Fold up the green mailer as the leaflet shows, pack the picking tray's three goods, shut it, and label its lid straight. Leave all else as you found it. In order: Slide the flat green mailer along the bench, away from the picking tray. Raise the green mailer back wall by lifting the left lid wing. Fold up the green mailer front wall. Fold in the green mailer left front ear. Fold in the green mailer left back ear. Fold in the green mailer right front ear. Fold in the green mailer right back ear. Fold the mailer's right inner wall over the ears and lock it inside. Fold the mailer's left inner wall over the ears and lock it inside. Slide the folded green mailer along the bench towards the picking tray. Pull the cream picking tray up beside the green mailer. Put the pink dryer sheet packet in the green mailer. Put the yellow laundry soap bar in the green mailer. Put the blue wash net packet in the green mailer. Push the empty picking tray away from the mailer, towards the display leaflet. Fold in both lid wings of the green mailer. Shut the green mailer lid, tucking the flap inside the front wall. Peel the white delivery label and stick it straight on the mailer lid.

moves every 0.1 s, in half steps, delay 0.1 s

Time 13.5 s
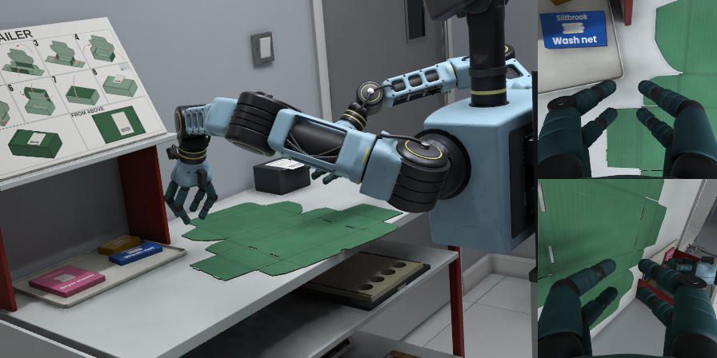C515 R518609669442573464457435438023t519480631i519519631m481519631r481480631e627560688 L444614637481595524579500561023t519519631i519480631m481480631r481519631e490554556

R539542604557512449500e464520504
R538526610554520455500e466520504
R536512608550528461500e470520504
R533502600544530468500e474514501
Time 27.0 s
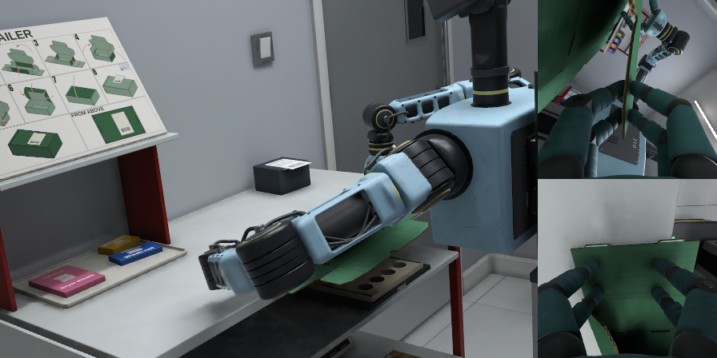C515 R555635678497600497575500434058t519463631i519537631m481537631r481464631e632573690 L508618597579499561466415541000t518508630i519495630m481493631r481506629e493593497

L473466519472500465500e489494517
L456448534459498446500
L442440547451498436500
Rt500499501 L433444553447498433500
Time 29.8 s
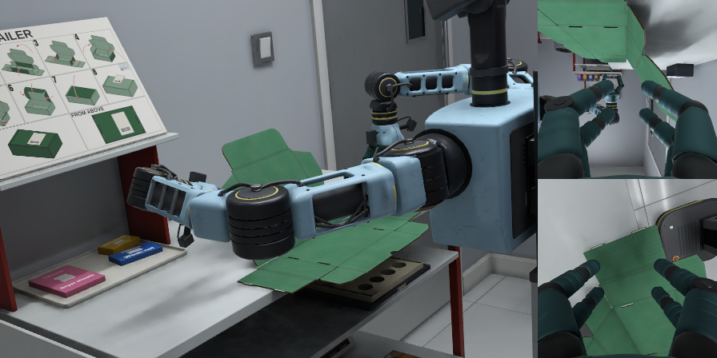C515 R558616677500600500552500415057t518463631i519537631m481537631r481464631e634567690 L470601598556542571421500562029t518522631i519478631m481478631r481522631e489579501

hold
hold
L504498498
R502500500
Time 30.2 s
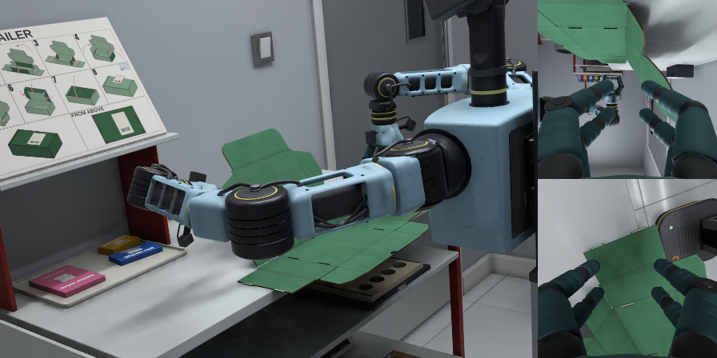C515 R558616677500600500552500415057t518463631i519537631m481537631r481464631e634567690 L470602598556542571421500562029t518522631i519478631m481478631r481522631e489579501

R502502502
hold
hold
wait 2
Lt500506502i500494502m500494502r500507502
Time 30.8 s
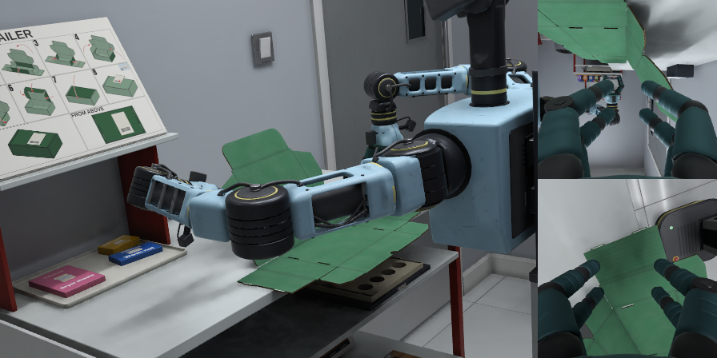C515 R558617677500600500552500415057t518463631i519537631m481537631r481464631e634567690 L470601598556542571421500562029t518522631i519478631m481478631r481522631e489579501

Lt500520504i500480504m500480504r500521504
Lt500532502i500466502m500466502r500534502
Lt500533498i500463498m500463498r500536498
Lt500525496i500473496m500473496r500527496
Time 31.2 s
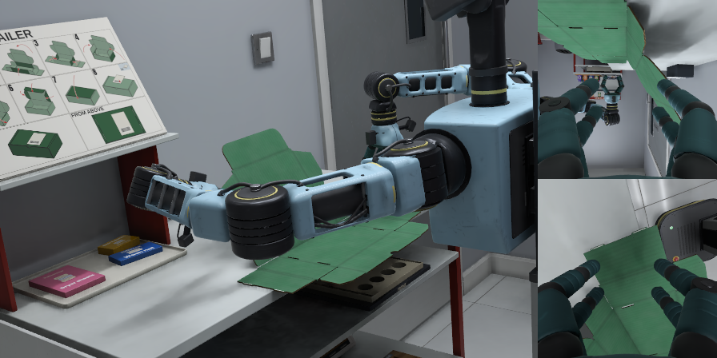C515 R558617677500600500552500415057t518463631i519537631m481537631r481464631e634567690 L470601598556542571421500562088t518552634i519449635m481449634r481551634e489579501

Lr500515497
hold
hold
Ri500501500r500499500
Rt500496501i500505501m500504501r500495501 Lm500499500
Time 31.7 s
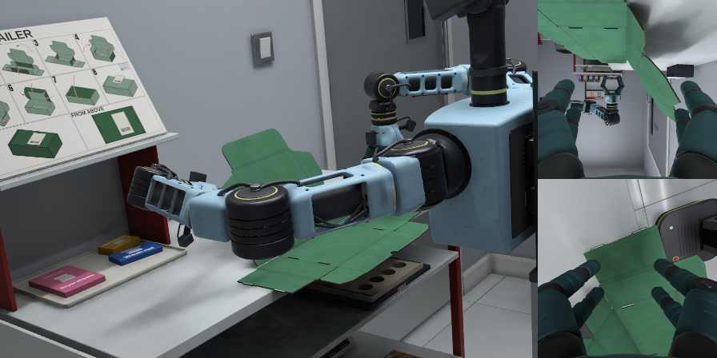C515 R558617677500600500552500415057t518463631i519537631m481537631r481464631e634567690 L470601598556542571421500562112t518566631i519435631m481435631r481566631e489579501

Rt500486502i500514502m500514502r500486502
Rt500480501i500523501m500523501r500477501
Rt500476499i500524499m500524499r500476499
Ri500518498m500518498r500482498
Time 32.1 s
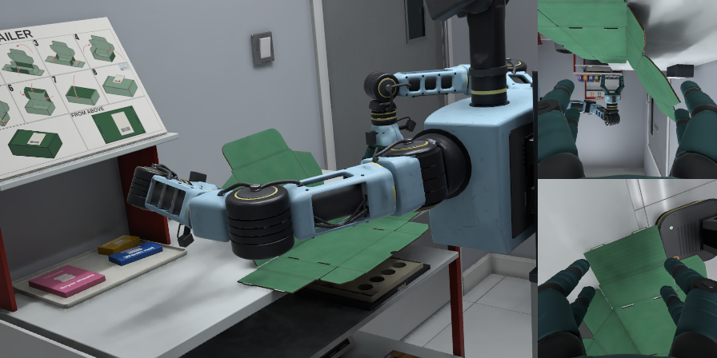C515 R558617677500600500552500415097t518443633i519557633m481557633r481444633e634567690 L470601598556542571421500562112t518566631i519435631m481434631r481566631e489579501

hold
Ri500504499m500504499
hold
R498498496500504502500t501506500i500494500m500494500r500506500 L506500500498500504500t500494500i500506500m500506500r500494500
R475498477500528502500t501512500i500488500m500488500r500512500 L522502501483494523500t500488500i500512500m500513500r500488500
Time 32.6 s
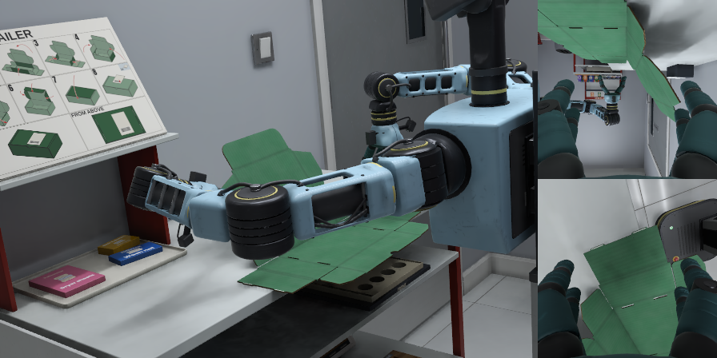C515 R558617677500600500552500415112t518434631i519566631m481566631r481434631e634567690 L470601598556542571421500562112t518566631i519435631m481434631r481566631e489579501

R450498456500554500500 L542506502466486544500t500488500i500512500m500512500r500488500
R433500441500572500500t500510499i500490499m500490499r500510499e418480498 L558508503455480560500t500489500i500511500m500511500r500489500
R427500434500578500500t500502500i500497500m500497500r500503500e410478493 L564510505453478566500t500488499i500511500m500511500r500489500
R425500434500578502500t500512501i500481501m500481501r500519501e409478487 L569514515454480570500t500488494i500511496m500512496r500489498
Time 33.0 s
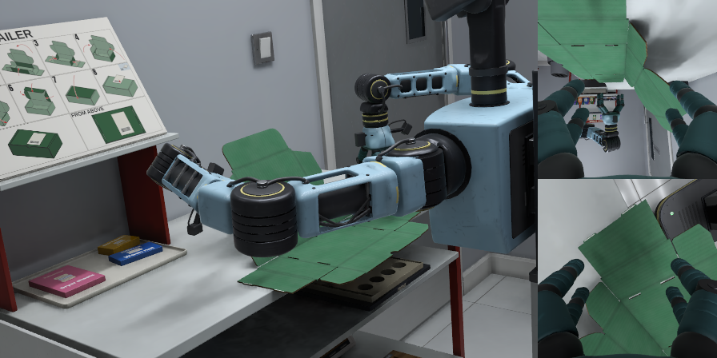C515 R549617670500600500523500403089t519448631i519553631m481553631r481447631e621565689 L477604599536568564418491556087t518551631i519448631m481448631r481553631e492576496

R425498434500580502500t500503501i500495501m500495501r500505501e409478481 L571520524458480572500t500494497i500510493m500510493r500489493
R425500436500580502500t500514500i500480500m500480500r500520500 L576530538466480576500t500497495i500506494m500506494r500495497
R425500436500580502500t500498499i500505499m500505499r500495499 L581536550476482579500t500498499i500504500m500504500r500497502e459466600
R425500436500580502500 L589544562482486583500t500493498i500508501m500508501r500493503e453460649
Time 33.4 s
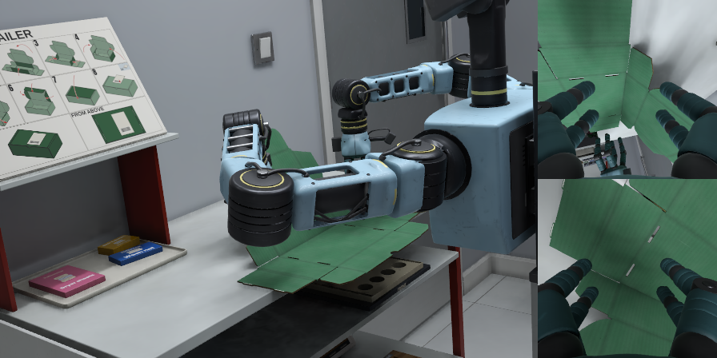C515 R538617660501600500480501402071t519455632i519542632m481543632r481457633e609562686 L487608602500588547419472552067t518542627i519459626m481459626r481542627e489573501

R429498438500574502500 L591544565486490579500t500500499i500500499m500500499r500499497e464460692
R452498456500552504500i500505499m500505499 L569530551493494556500r500500495
R477498477500526504500 L539514526497496528500
R496498492
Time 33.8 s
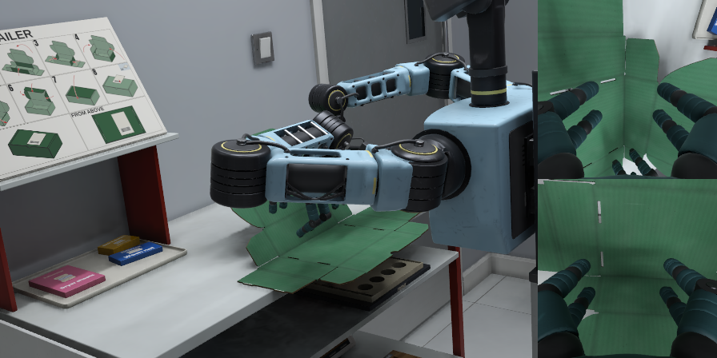C515 R525617649501600500439501421080t519452631i519548631m481548631r481452632e594559680 L501615613455582537436442550063t518540625i519461626m481461625r481540626e482566531

hold
hold
hold
hold
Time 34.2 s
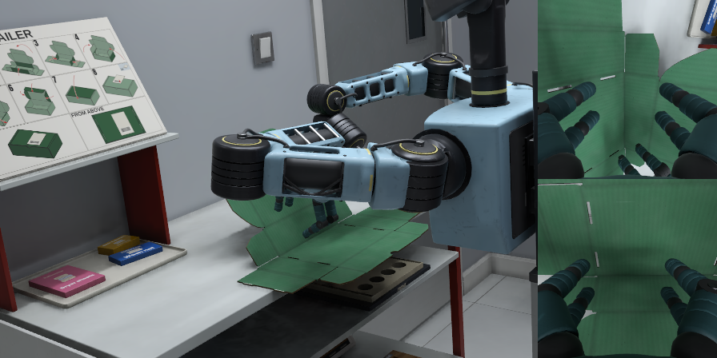C515 R524617648500600500438500422080t519452631i519549631m481549631r481451632e594559680 L502616613454581537436441550065t518541625i519460625m481460625r481541625e482566532

R502500502 L500500500
R502498502
L500500500
hold
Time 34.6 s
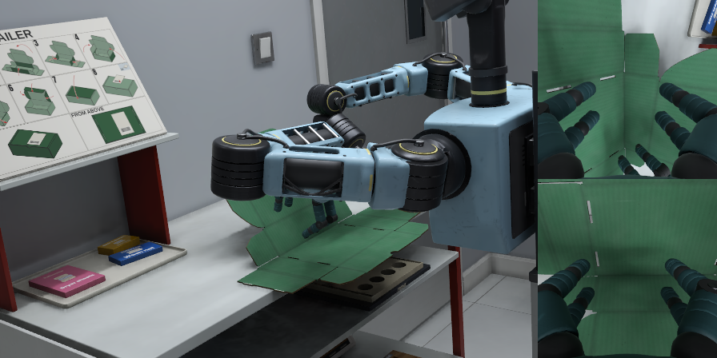C515 R524617649500600500438500422080t519452631i519549631m481549631r481451632e594559680 L502616613454581537436441550065t518541625i519460625m481459625r481541625e482566532

hold
hold
B499500500
B491498502
B476496505
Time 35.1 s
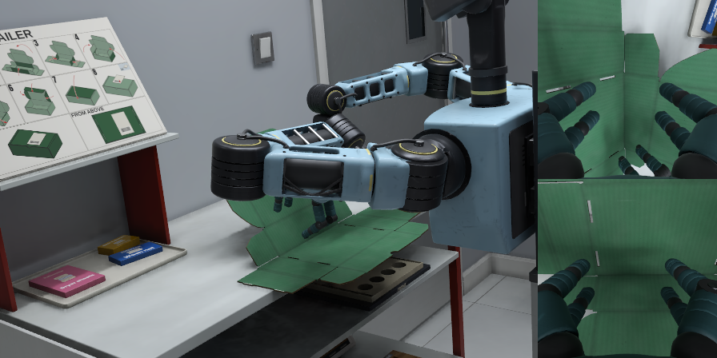C515 R524617649500600500438500422080t519452631i519549631m481549631r481451632e594559680 L502616613454581537436441550065t518541625i519460625m481459625r481541625e482566532

B460493508
B452491509
B453491509
B462493508
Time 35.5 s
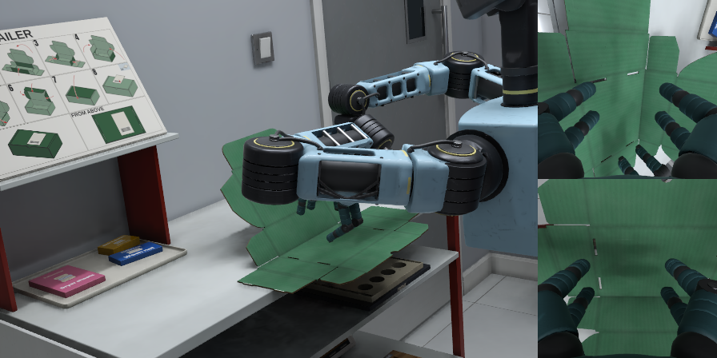C515 R540616636499600501440500420080t519452631i519549631m481549631r481451632e609559670 L519615600453581536435441548065t518541625i519460625m481459625r481541625e500566519

L492506506 B477496505
hold
R492504502
hold
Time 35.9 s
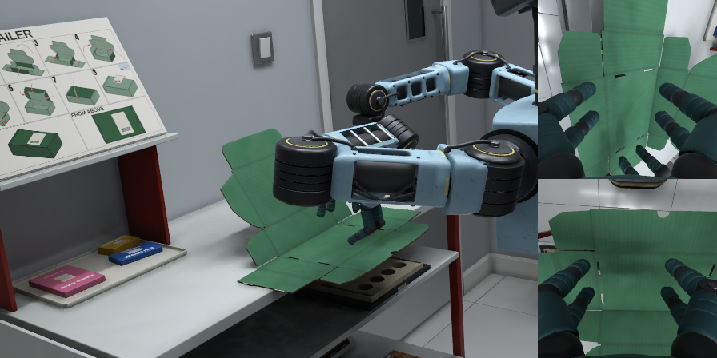C515 R543617634500600500441500420080t519452631i519549631m481549631r481451632e612559667 L522616597453581535435441548065t518541625i519460625m481459625r481541625e506566515

hold
hold
hold
hold
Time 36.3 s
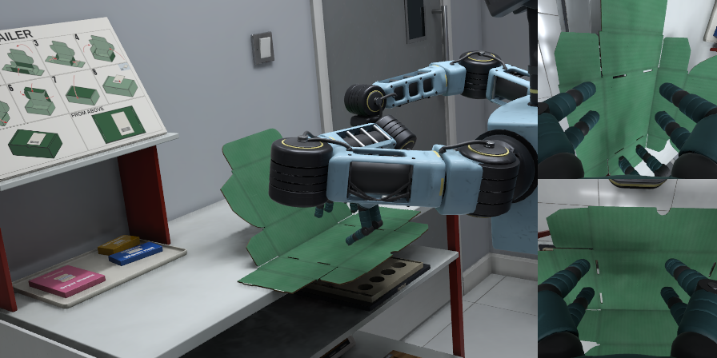C515 R544616633500600500441500420080t519452631i519549631m481549631r481451632e612559667 L522616597453581535435441548065t518541625i519460625m481459625r481541625e505566515

hold
R475516515 L528522505500502500500
R447532531500502500500 L557544509
R428548544500504500500 L575560512500504500500
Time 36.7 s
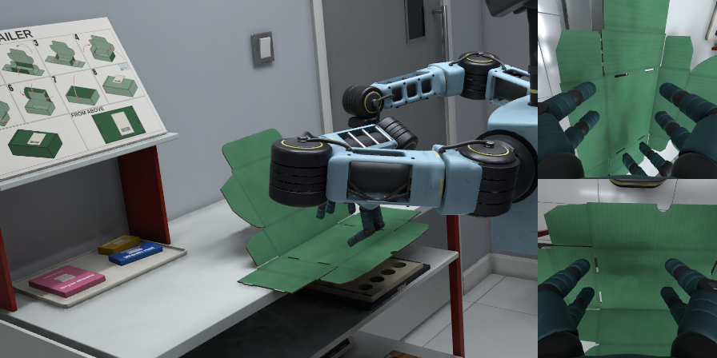C515 R539619635500600500440500420080t519452631i519549631m481549631r481451632e610561666 L526619598453581535435441548065t518541625i519460625m481459625r481541625e505567519

R422552548 L573564514500504500500
R428552544500502502500 L557566515500504500500
R438552537500502502500 L541568514
R461552524 L517556515
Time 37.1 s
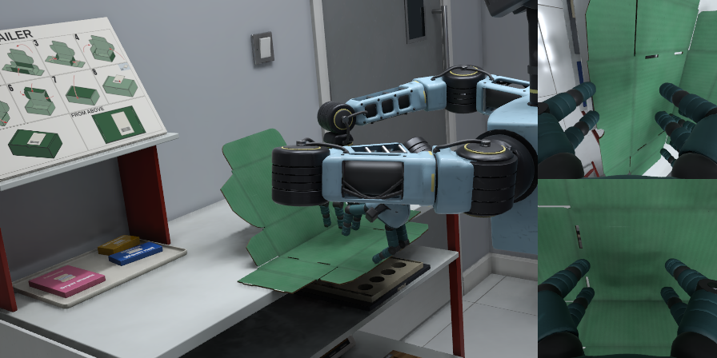C515 R526628643501600499439500421080t519452631i519549631m481549631r481451632e601567660 L536631601453581536436441550065t518541625i519460625m481459625r481541625e506573532

R481552513 L501540516
R494548504 L483520521e500504502
R500540500 L475504523e500496496
R502526500 L477476521e497482490
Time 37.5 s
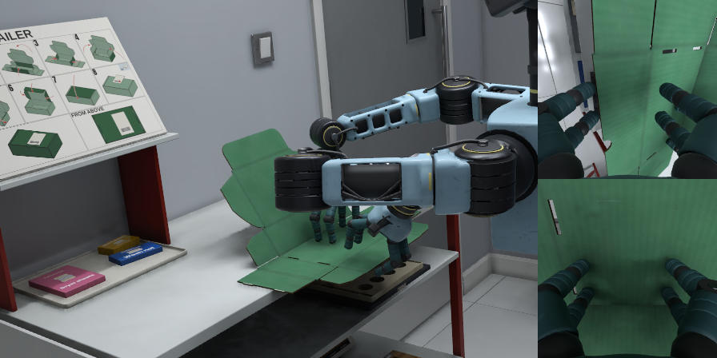C515 R523635645500600499439500421080t519452631i519549631m481548631r481451631e598571659 L535636604454581536436442550065t518541625i519460625m481459625r481541625e506576534

Rr500501500 L481454515e497476486
Rt500499500 L479438517e501470490
L473436521e499468486
L465442528i500505500m500505500
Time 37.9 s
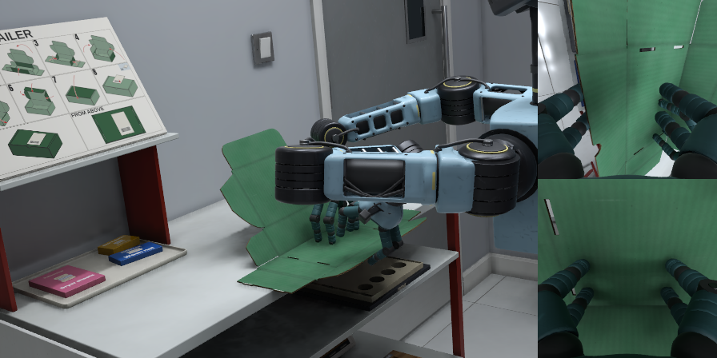C515 R523636645500600500438500421081t519452631i519549631m481548631r481451631e598571659 L532629606454581536436442550069t518541625i519456625m481455625r481541625e506572532

L458448534
Rr500502500 L450460541i500507500m500507500
L446474545
Ri500500501m500501501 L442490547i500508500m500508500
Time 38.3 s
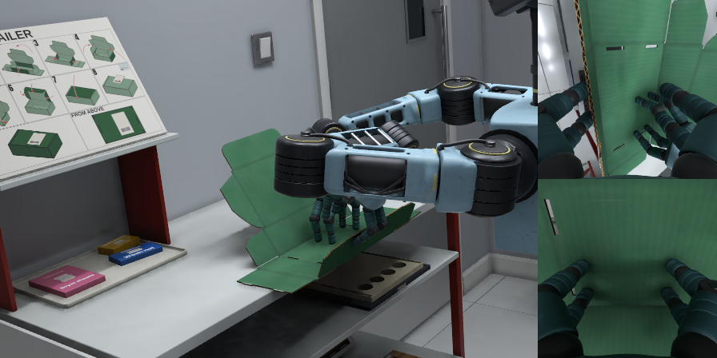C515 R523636645500600500438500421081t519452631i519549631m481548631r481451631e598571659 L525621612454581536436442550069t518541625i519456625m481456625r481541625e506568531

Rt499499501 L444502545i500508500m500508500
L450512541i500508499m500508499
Rt499498501 L460516532m500508499
L475514519
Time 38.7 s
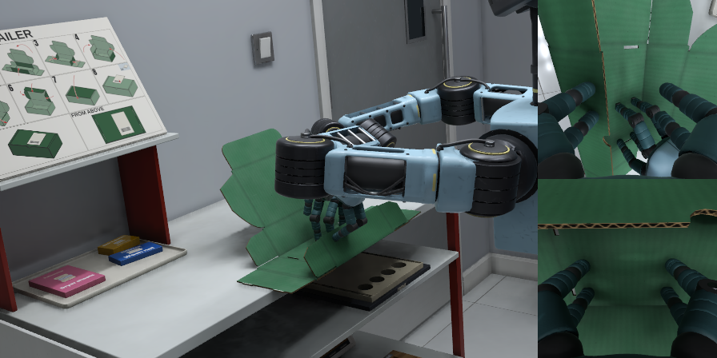C515 R523635645500600500438499422081t518452631i519549631m481548631r481452631e598571659 L516621619454581536436442550065t518541625i519460625m481460624r481541625e506569532

Rr500499500 L492506506
Rt500498500r500499500 L517490487i500503500
L540482468e499484488
L558492455i500501501m500502501e499486488
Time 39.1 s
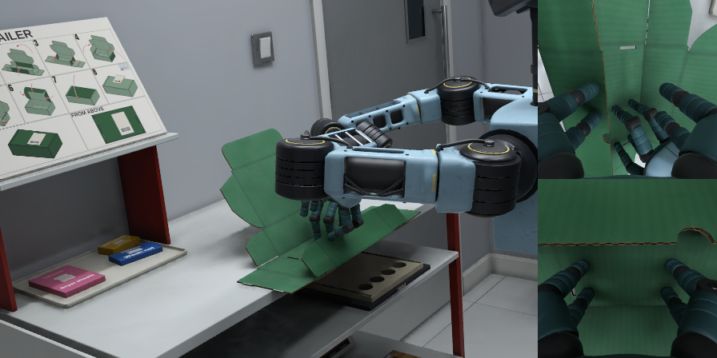C515 R523635645500600499438499422081t518452631i519548631m481548631r481452631e598571659 L517621618454581536436442550061t518541625i519464624m481464624r481541625e506569532

L562510451i500499501m500500501
L544516466i500498501m500498501
Li500497500m500497501
Rm500502500 L508504496i500496500m500497500
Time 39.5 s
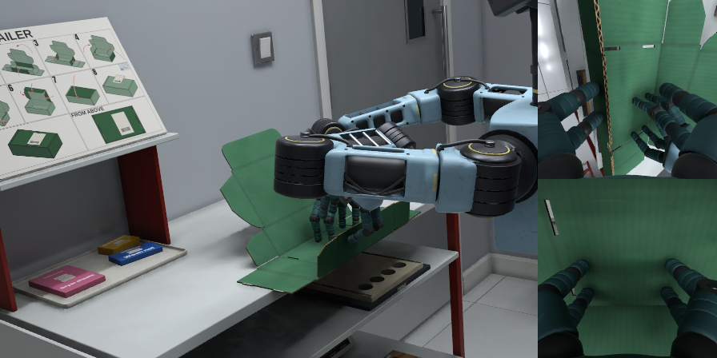C515 R523635645500600499438499422081t518452631i519548631m481548631r481451631e598571659 L525622612454581537436441550062t518541625i519463625m481463625r481541625e506568531

Ri500501500 Lm500497500
Lm500497500
hold
hold
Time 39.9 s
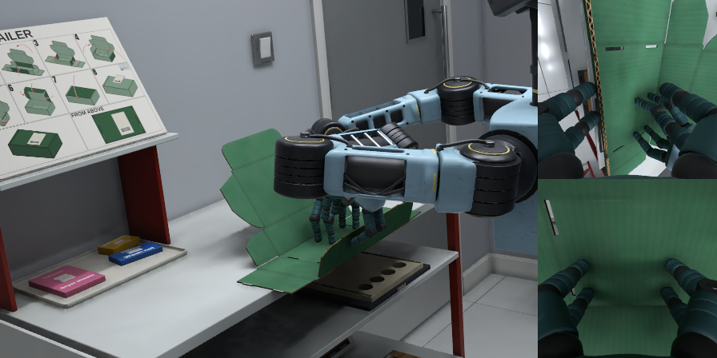C515 R523635645500600499438499422081t518452631i519548631m481548631r481451631e598571659 L526622611454581536436441550065t518541625i519460625m481460625r481541625e506568531

hold
Rr500500501 L468500466487500485500t500503504i500494506m500495506r500506506
L436500427477500471500t500506506i500493506m500493506r500507506
Ri500501500m500502500 L413506398470500461500t500506505i500494505r500506505
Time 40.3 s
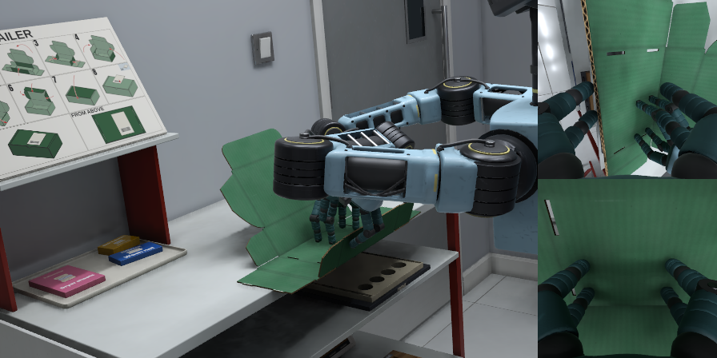C515 R523635645500600500438500421081t518452631i519549631m481549631r481452631e598571659 L523622608457584533434446552070t518543627i519456628m481456628r481544628e506568529

Rt500497500r500499500 L407514399470500459500
L406522427470500459500
L408528467468500462500
R504522502m500503500 L421530518470500463500e495506556
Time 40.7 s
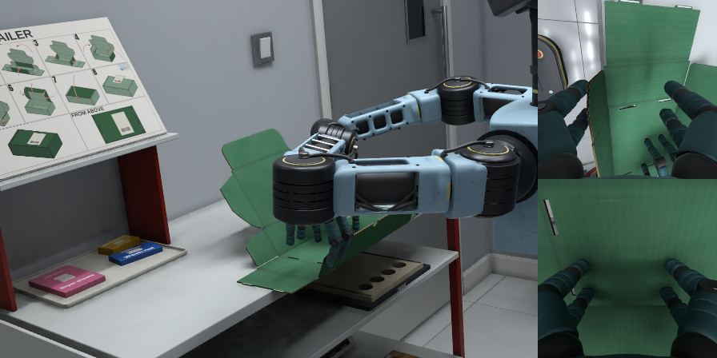C515 R523635645500600500438500421081t518451631i519548631m481548631r481451631e598571659 L507625592480596517424474559080t518548631i519452631m481452631r481548631e505571509

L441532561472500467500e495504606
Ri500502500 L472526588479500477500
L501522594487500487500
Rm500504500 L522516581
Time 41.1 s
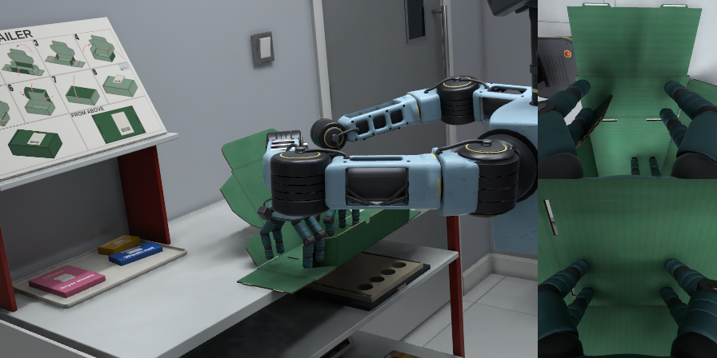C515 R523635645500600500438500421081t519451631i519548631m481548631r481451631e598571659 L498630601499600501422499562080t518548631i519452631m481451631r481548631e505572522

L533510564m500502500
L526506539m500503501
L509502514
Ri500502500 L469498472
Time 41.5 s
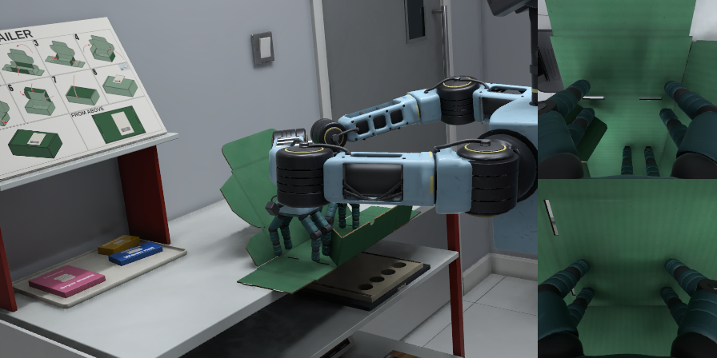C515 R523635645500600500438500421081t519451631i519548631m481548631r481451631e598571659 L503632611500600500422500562080t518548631i519452631m481453631r481548631e507573535

L431494435
Ri500502500m500504500 L405488411
L397488413m500499499
L397498453
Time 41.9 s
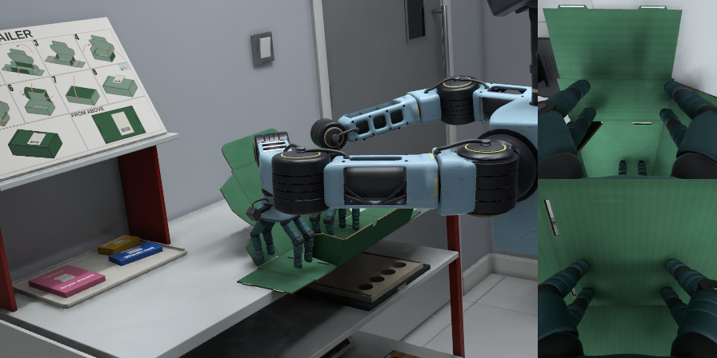C515 R523635645500600500438500421081t519452631i519548631m481548631r481451631e598571659 L489630598500600501421500562080t518548631i519452631m481453632r481548631e505573524

L406512503
L454516548m500499500
L509510568
Ri500503501 L550496536500512502500
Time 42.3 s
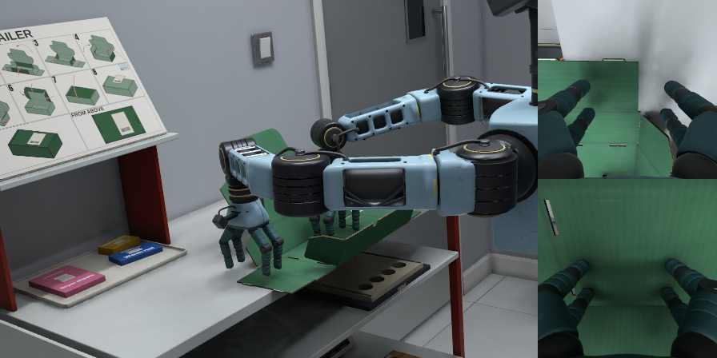C515 R523635645500600500438500421081t519451631i519548631m481548631r481451631e598571659 L478632602501600500421501562080t518548631i519452631m481452631r481548631e506575531

L566488493500520502500
L573488470502516504500e493486442
Rm500504500 L577496478504502506500
Ri500503500m500499500 L577504508506488506500
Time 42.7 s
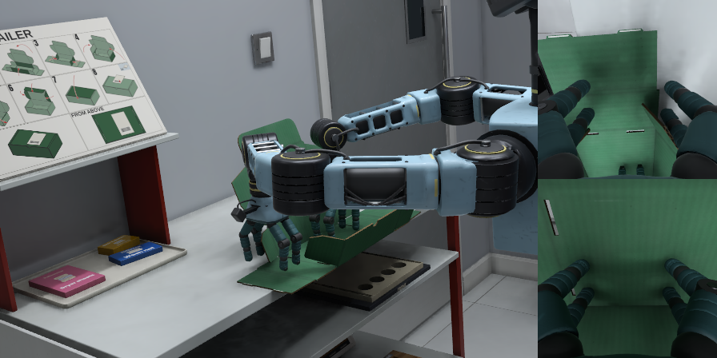C515 R523635645500600499438499421081t519451631i519548631m481552631r481451631e598572659 L490630600498600502426497568080t518548631i519452631m481452631r481549631e505573524

Rm500498500 L570508536506484506500t500506500i500495500m500495500r500504500
Rm500497500r500500501 L563510557502488504500t500507500i500493500m500493500r500507500
L557510563500494500500m500493500r500508500
Rm500498500 L549508560m500495500r500507500
